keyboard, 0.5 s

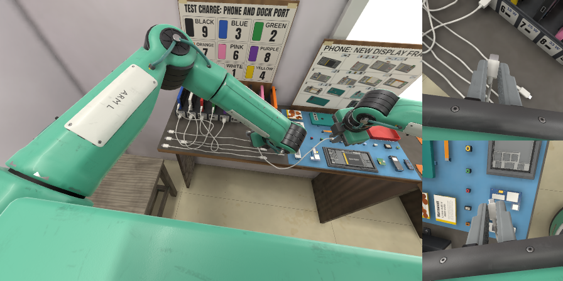R 453 497 374, 19 95 25, 12 23 -96, 11. L 159 529 421, -29 71 64, 91 0 41, 15. Base. Camera 629, 0 81 59, 100 0 0

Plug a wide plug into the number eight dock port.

R> a43 f3 w13 i25 q15 j18 x11 L> d52 f13 w58 e29 x15
